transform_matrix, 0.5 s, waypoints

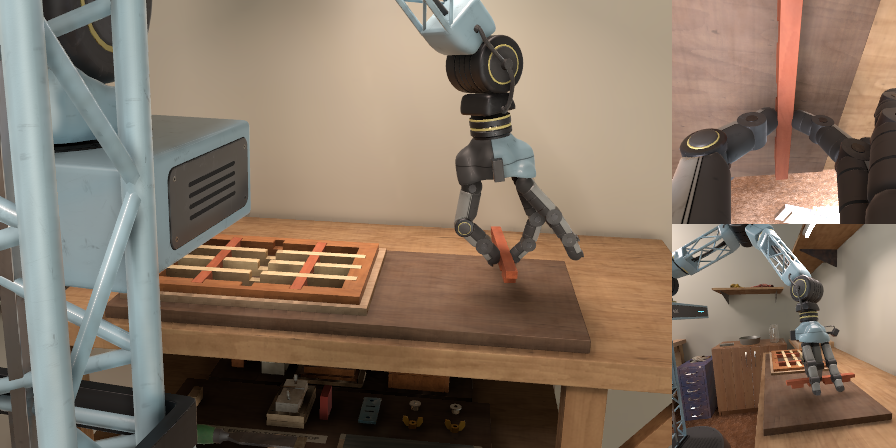R 761 -290 929, 4 -16 -99, 19 -97 17, 9, tips 0 -17 175, 30 104 173, 0 16 177, -30 98 175. Base. Camera -465 -375 1308, 93 26 -27, 28 -96 1
matrix: 0.982 0.186 0.035 0.761 0.189 -0.968 -0.164 -0.290 0.004 0.167 -0.986 0.929; gripper: 0.009; thumb: 0.000 -0.017 0.175; index: 0.030 0.104 0.173; middle: 0.000 0.016 0.177; ring: -0.030 0.098 0.175
base: 0.000 0.000 0.000

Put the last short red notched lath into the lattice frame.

matrix: 0.985 0.169 0.027 0.741 0.171 -0.975 -0.143 -0.177 0.003 0.145 -0.989 0.940; gripper: 0.000; thumb: 0.000 0.007 0.163; index: 0.030 0.108 0.170; middle: 0.000 -0.021 0.156; ring: -0.030 0.097 0.176
